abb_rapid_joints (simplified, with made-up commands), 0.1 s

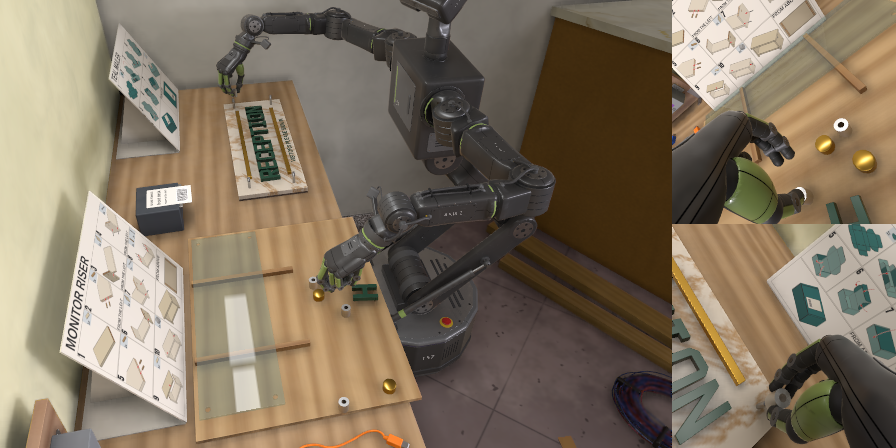R joints 82 67 -76 76 99 -61 -24, 557 -417 85, 0 0 -100, 87 49 0, 11, tips 15 32 124, 24 57 126, 6 59 125, -10 43 56, -22 42 51. L joints 75 101 -75 101 94 -54 1, 396 537 92, -1 -2 -100, -100 -1 1, 33, tips 15 -23 124, 24 -71 126, 7 -71 125, -10 -40 66, -22 -39 59. Torso joints 331. Base. Camera 599 1362 984, -17 -74 -65, -98 21 1
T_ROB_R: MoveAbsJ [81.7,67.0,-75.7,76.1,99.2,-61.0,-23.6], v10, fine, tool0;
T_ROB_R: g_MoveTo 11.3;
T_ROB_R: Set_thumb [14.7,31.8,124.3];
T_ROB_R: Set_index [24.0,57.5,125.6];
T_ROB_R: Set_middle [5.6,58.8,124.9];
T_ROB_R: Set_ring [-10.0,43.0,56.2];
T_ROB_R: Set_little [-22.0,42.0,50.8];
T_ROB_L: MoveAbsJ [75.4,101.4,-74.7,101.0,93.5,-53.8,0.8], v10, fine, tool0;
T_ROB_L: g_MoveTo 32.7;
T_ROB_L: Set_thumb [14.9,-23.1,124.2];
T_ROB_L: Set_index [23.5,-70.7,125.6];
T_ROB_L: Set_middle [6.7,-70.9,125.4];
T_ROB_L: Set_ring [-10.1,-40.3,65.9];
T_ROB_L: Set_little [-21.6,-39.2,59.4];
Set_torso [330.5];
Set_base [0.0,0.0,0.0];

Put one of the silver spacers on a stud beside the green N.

T_ROB_R: MoveAbsJ [81.6,67.2,-75.7,76.2,99.1,-60.8,-23.8], v20, fine, tool0;
T_ROB_R: g_MoveTo 0.0;
T_ROB_R: Set_thumb [16.7,44.8,120.3];
T_ROB_R: Set_index [22.7,50.5,123.6];
T_ROB_R: Set_middle [5.6,53.7,122.9];
T_ROB_R: Set_ring [-10.2,42.8,56.1];
T_ROB_R: Set_little [-21.6,42.1,50.7];
T_ROB_L: MoveAbsJ [75.3,102.5,-75.2,97.9,97.2,-53.3,-5.1], v200, fine, tool0;
T_ROB_L: g_MoveTo 32.6;
T_ROB_L: Set_thumb [15.0,-23.4,124.9];
T_ROB_L: Set_index [23.5,-70.2,125.6];
T_ROB_L: Set_middle [6.6,-70.3,126.0];
T_ROB_L: Set_ring [-10.2,-40.3,65.7];
T_ROB_L: Set_little [-20.9,-39.4,58.9];
Set_base [-0.1,0.1,0.0];
